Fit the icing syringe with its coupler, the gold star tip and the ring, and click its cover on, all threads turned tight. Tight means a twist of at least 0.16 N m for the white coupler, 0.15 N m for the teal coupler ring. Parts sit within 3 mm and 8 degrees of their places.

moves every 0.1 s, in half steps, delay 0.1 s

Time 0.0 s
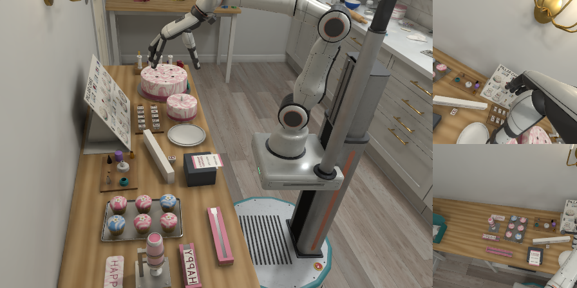C537 R475643551501600500400501492136t521485675i530648677m506649678r482650673l460647646e606585527

hold
R500494500
R500480500e500482500
R502464500e500464500
R502452500e500456500
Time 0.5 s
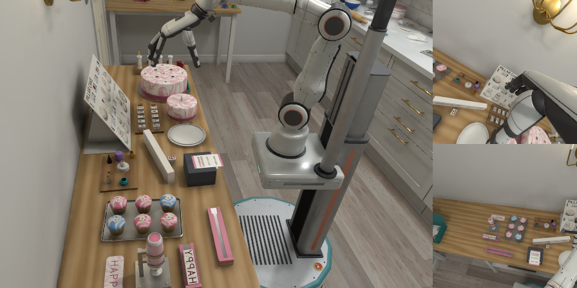C537 R475641551501600500400501492136t521485675i530648677m506649678r482650673l460647646e605584527

R502448500e500458500
R500450500e500458500
R500458500e500458500
R500468500e500458500
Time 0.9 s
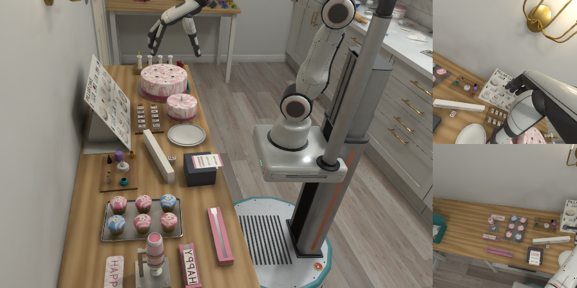C537 R475630551501600500400501492136t521485675i530648677m506649678r482650673l460647646e605574527

R502480500e500466500
hold
hold
R500500502
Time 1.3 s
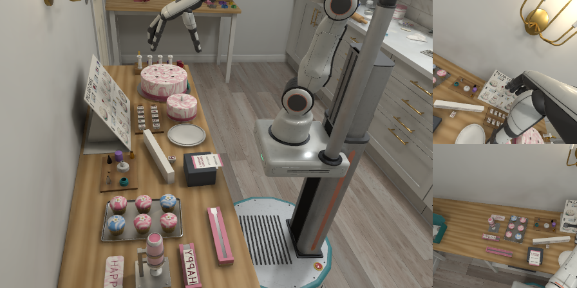C537 R475626551501600500400501492136t521485675i530648677m506649678r482650673l460647646e606568527

hold
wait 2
Ri501500500r500489502l500498501
Ri502500500m502500500r500447494l502472509
Ri503500500m503500500r502412457l508428497
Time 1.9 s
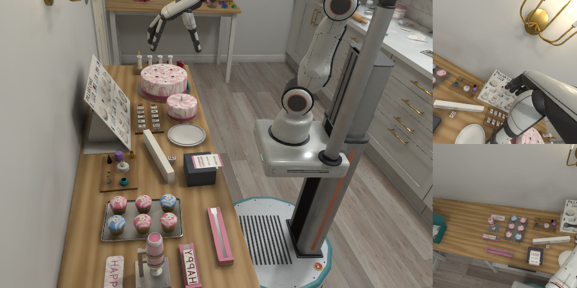C537 R475626551501600500400501492136t521485675i530648677m506649678r482643674l460645647e605568527

Rr504424428l510412459
Rr502463436l506441434
Ri501500500r501494463l502480446
Rr501500487l500500475
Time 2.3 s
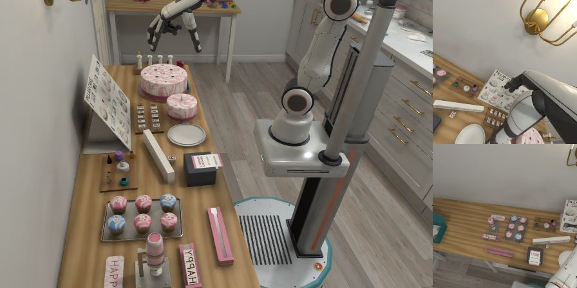C537 R475626552501600500400501493136t521484675i533648677m509649678r485557604l469553600e605568527

Rr501500493l502500496
R495508492t500505501i500492501m500494500l501501496
R482526478500500502500t500511501i500486501m500489500
R465548463t500512501i500486500m500488500
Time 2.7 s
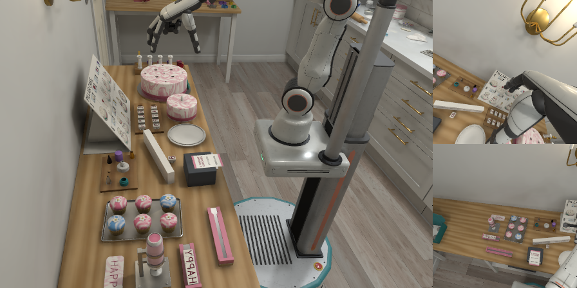C537 R474627551501600500400501492136t521485675i534646678m509648678r486557594l470554588e605568528

R452564452t500513500i500489500m500488500
R447576443t500512500i500489500m500488500
R445580441498498502500t500513500i500487500m501488500
R445578441498490504500t500513500i500488500m501488500
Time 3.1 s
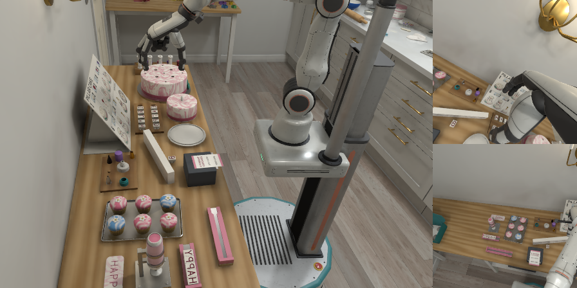C537 R463642539501600501400501492103t522504676i533626678m508630678r486557594l470556585e599567530

R447578443500480504500t500512500i500488500m500488500
R449576445500470502500t500511500i500488500m500488500
R452574450498460502500t500510500i500488500m500488500
R456572452498454502500t500510500i500495500m500489500
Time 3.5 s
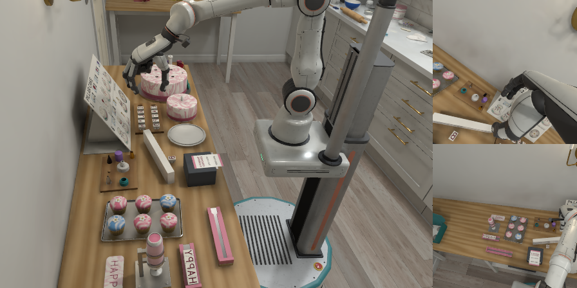C537 R451659527502600501403502474073t522518677i533611678m509615678r486557594l470556585e584567532

R456570454498452504500t500508500i500496500m500495500
R454572454498450504500t500502500m500496500
R454580452498446502500t500502500
R454586450498444502500t500502500i500498500m500497500r500500499l500500499
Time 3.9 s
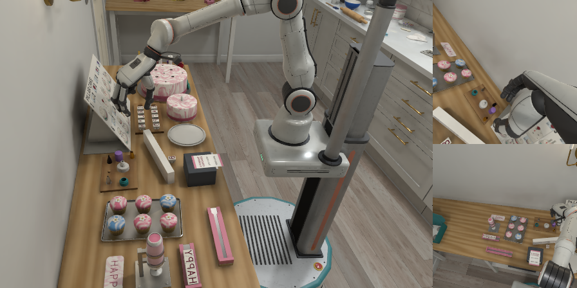C537 R441676516501600501420502440059t522526677i533605678m509607678r486557594l470556585e564572533

R454588450496442502500t500501500i501500500m500499500r500501500
R458590454496446502500t500501500
R463594461498450502500i500501500r500500501l501500500
R474582472498462502500
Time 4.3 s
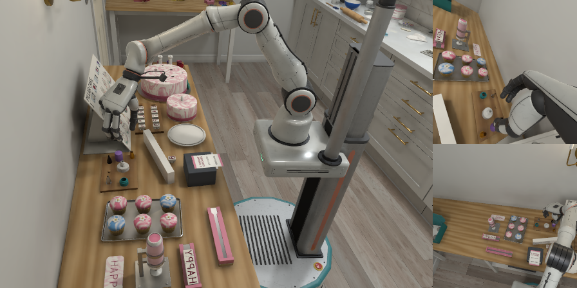C537 R432696506501600501452502412056t522528677i534605678m509605678r486557594l469556584e539585533

R485566485496480502500
R494538495
R500514500498500504500
hold
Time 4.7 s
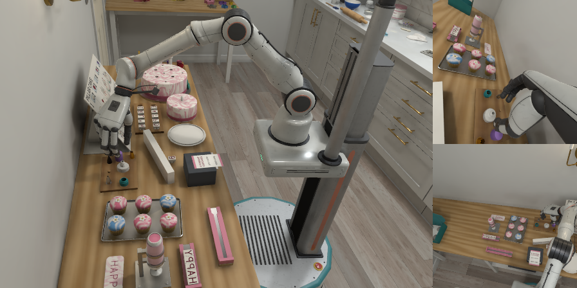C537 R428708502501600500464500407056t522528677i534605678m509605678r486557594l470556584e527596533

R502498502
R502500502500500500500
hold
hold
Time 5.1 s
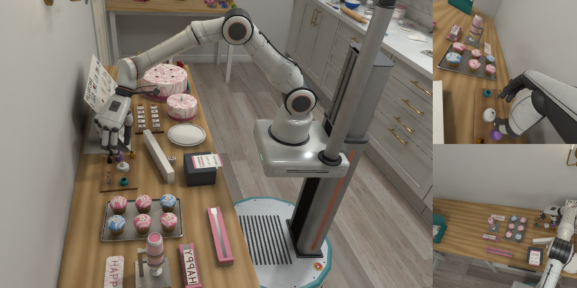C537 R428708503500600500464500407056t522528677i534605678m509605678r486557594l470556584e527596533

hold
R502496500
hold
R502496500
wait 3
R504528502
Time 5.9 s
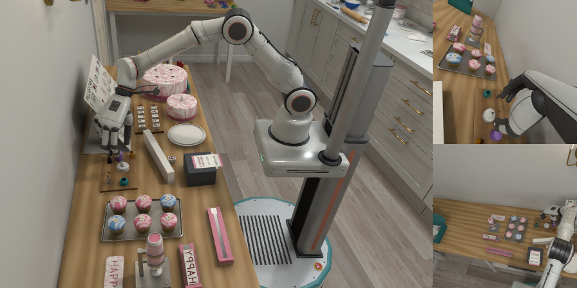C537 R428708502500600500464500407056t522528677i534605678m509605678r486557594l470556584e527596533

R504562502
R502586500
R502588500
R504570500
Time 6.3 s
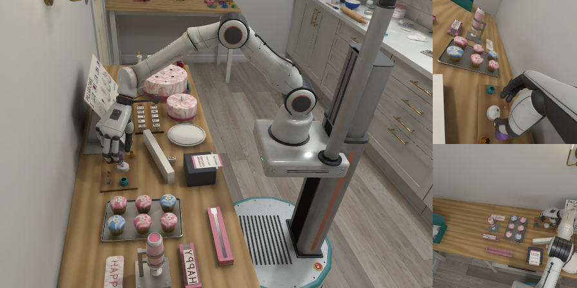C537 R429717503500600500464500407056t522528677i534605678m509605678r486557594l470556584e523601533

R504548500
R502524500
hold
hold
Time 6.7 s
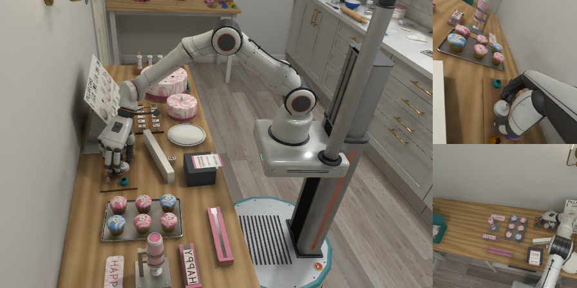C537 R429731502500600500464500407056t522528676i534605678m509605678r486557594l470556584e520606533

R502480502
R502456502
R502444500
R502452500
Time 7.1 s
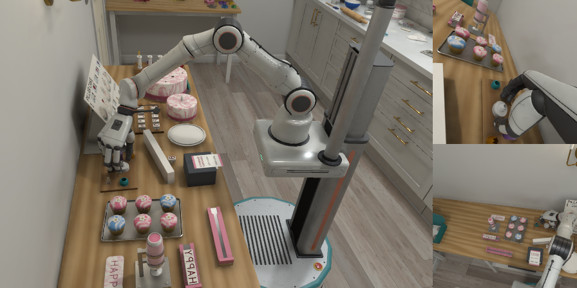C537 R429727503500600500464500407056t522528677i534605678m509605678r486557594l470556584e521603533

R502470500
hold
hold
hold
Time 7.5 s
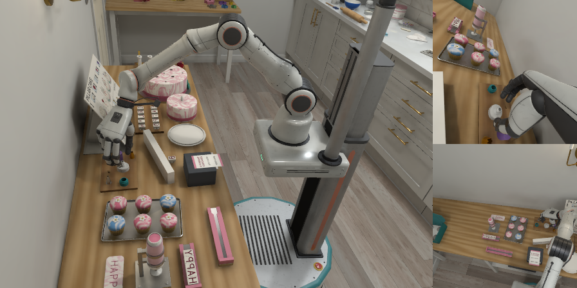C537 R429720502500600500464500407056t522528677i534605678m509605678r486557594l470556584e524600533

hold
R502522500
R504544500
R504548500
R502534502
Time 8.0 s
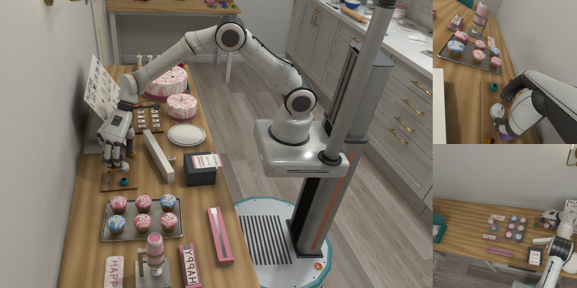C537 R429725502500600500464500407056t522528677i534605678m509605678r486557594l470556584e522603533

R502518502
hold
hold
Rt500503500i500497500m500497500
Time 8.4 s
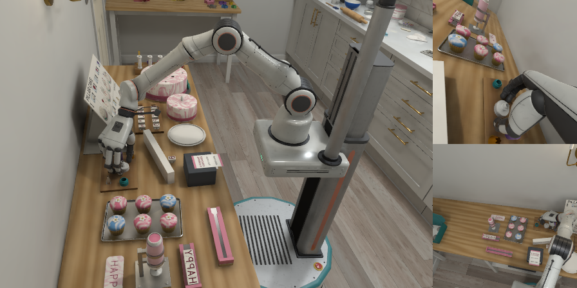C537 R429730503500600500464500407056t522528677i534605678m509605678r486557594l470556584e520605533

R504498502t500505500i500495500m500495500
Ri500495500m500495500
Rt499504500i500495500m500495500
Rt499504500i500495500m500495500
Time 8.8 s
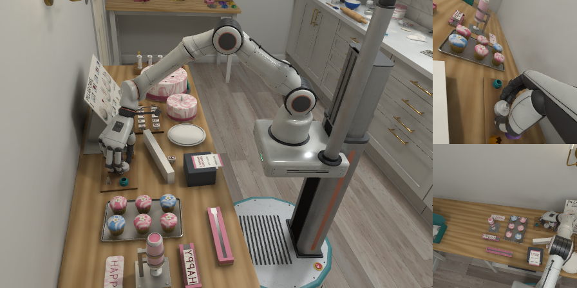C537 R429730503500600500464500407047t522532677i534600678m509600678r486557594l470556584e520605533

Ri500495500m500495500
Rt500499500i500495500m500499500
Rt500499500i500495500
Rt501505499i500499499m500497499r500500499
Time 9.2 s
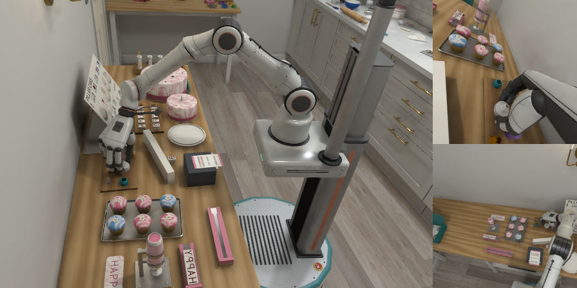C537 R429730503500600500464500407042t521533677i534595678m509597678r486557594l470556584e520605533

Rt501514498i499497499m500494498r500500496l500500497
R502494502t502517497i499496499m500493498
R502472502t501516497i499494499m500493498r500500496l501500496
R504446500500498500500i499493498r500500496l501501496
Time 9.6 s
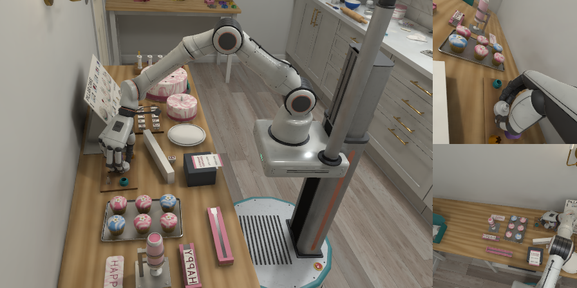C537 R430730503500600500464500407039t522535677i534595678m509596678r486557591l470556582e520605533

R510418497500488500500t501516496i499492498m499492497r500500496
R517402493500478500500t501517496m499491497r499500496l501501497
R521394492500474498500t501518496i499491498r499501496l500501497
R523396490500474498500m500491497r500501496l500501497
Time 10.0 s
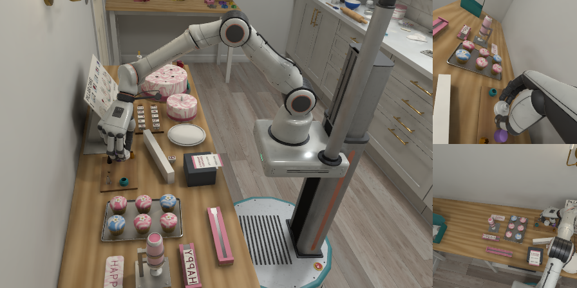C537 R432711502499600500475499403038t521536676i534595678m508596678r486557586l470557578e526598533

R525400488500474498500r500501496l500501497
R527404488500476498500r500501497l500501497
R523424490500484496500
R517446493500490496500r499502498l500501498
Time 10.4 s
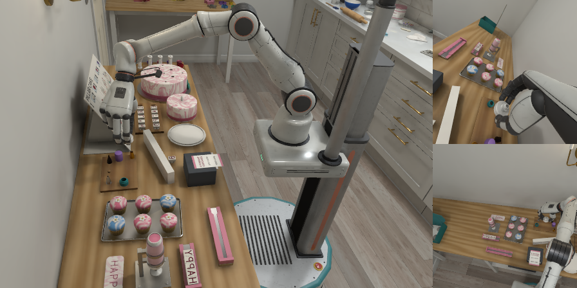C537 R436692499498600500491500400038t521536677i534595678m509596678r486558582l470558574e532591532

R510474497
hold
Rr500502499
hold
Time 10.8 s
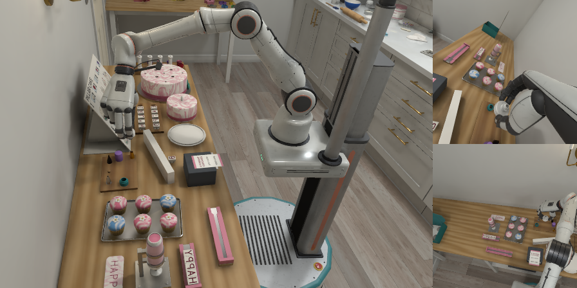C537 R438685498500600500496500400038t521536677i534595678m509596678r486559580l469559572e533590532

hold
B499505500
B498514500
B496524500
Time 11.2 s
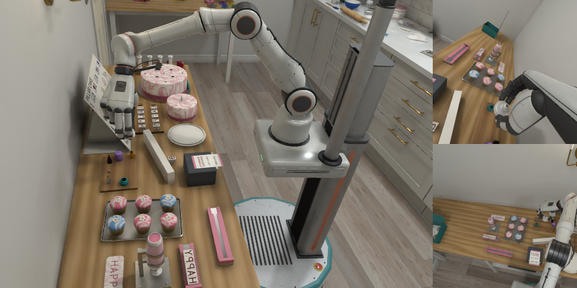C537 R438685498500600500496500400038t521536677i534594678m509596678r486561580l469559572e533590531

B495533500
B493542500
B492549500
B491554501
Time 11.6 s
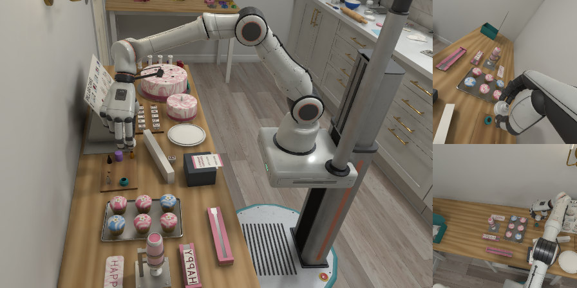C537 R442685482500600499496499400038t521536677i534594678m509596678r486561580l469559572e537590517

B490559501
B490563500
B490566500
B489568501
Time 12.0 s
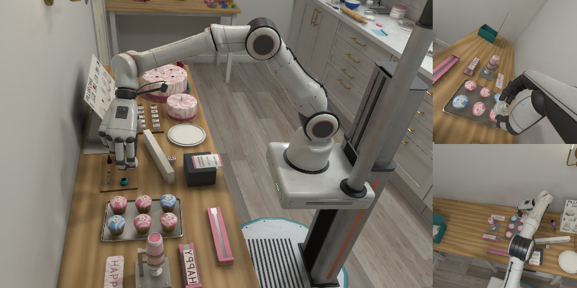C537 R448685455500600500496500400038t521536677i534595678m509596678r486561580l469559572e543590492

B489567501
B489564500
B490560500
B491555500
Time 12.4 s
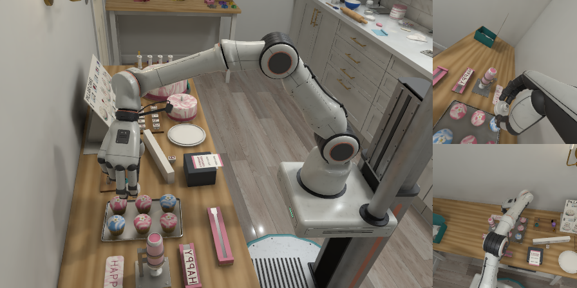C537 R455685429500600500496500400038t521536677i534595678m509596678r486561580l469559572e550590463

B492550500
B493543500
B495534501
B496525501
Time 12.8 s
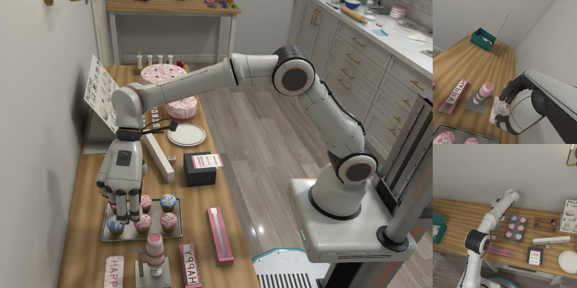C537 R460685405500600500496500400038t521536677i534595678m509596678r486561580l469559572e555590441

B497516500
hold
hold
hold
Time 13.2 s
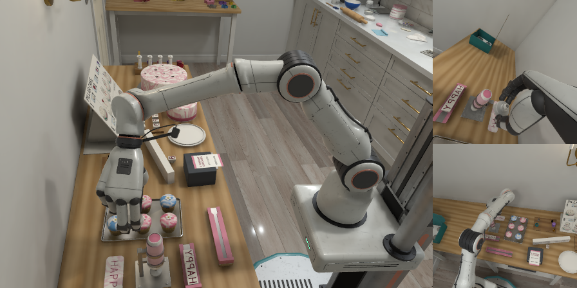C537 R462685400500600500496500400038t521536677i534595678m509596678r486561580l469559572e557590433

hold
hold
hold
hold
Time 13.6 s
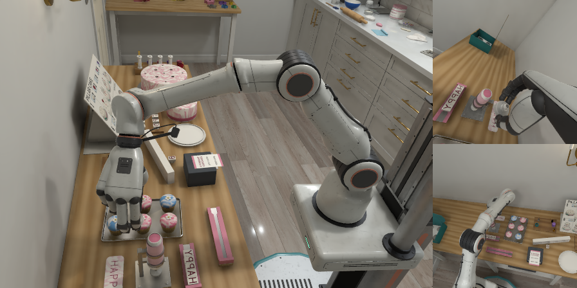C537 R462685400500600500496500400038t521536677i534595678m509596678r486561580l469559572e557590434

R521488490500490500500
R540476475500476500500
R557466463500464500500
R566466460500458500500
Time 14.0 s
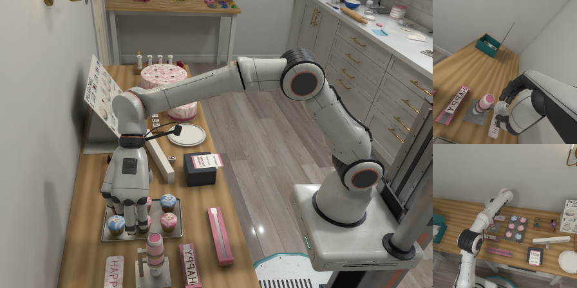C537 R467682396500600500508500400038t521536677i534594678m509596678r486561580l469559572e558589432

R553476469500466498500
R534488481500480498500
R515496491
R506498499
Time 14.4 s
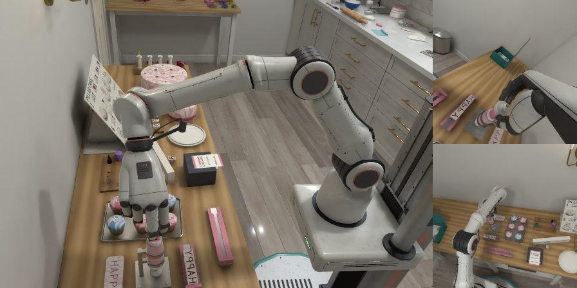C537 R477678390499600500529500404038t521536677i534595678m509596678r486561580l469559572e562586429

hold
R502500502500500498500
hold
hold
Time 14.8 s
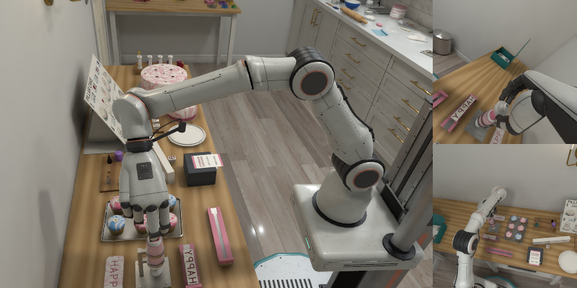C537 R477678390500600500529500404038t521536677i534594678m509596678r486561580l469559572e562586429

hold
R499512506
R499528512
R499542510
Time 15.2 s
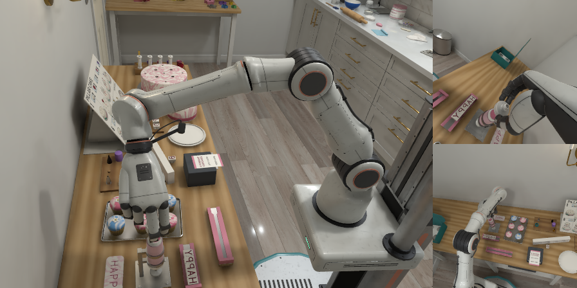C537 R477680391501600500529500404038t521536677i534594678m509596678r486561580l469559572e561586429

R500544504
R502542500
R502532500
R502518502
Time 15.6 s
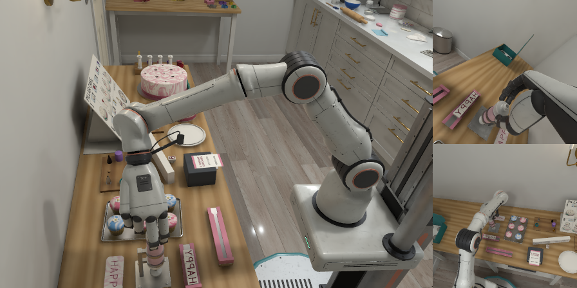C537 R476690391501600500529500404038t521536677i534594678m509596678r486561580l469559572e558589429

hold
hold
R502504500500528500500
R502502500500560500500
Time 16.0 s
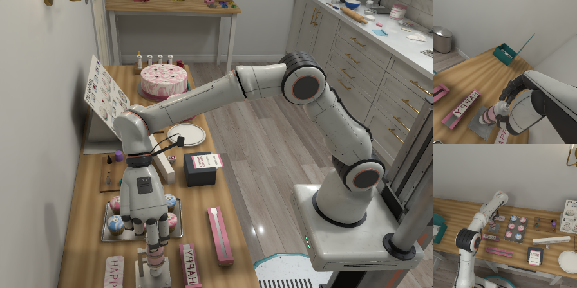C537 R476691391501600500526500403038t521536677i534594678m509596678r486561580l469559572e558589429

R504500500500576502500
R502502498500584502500
R502502498498586502500
R502500500498580504500
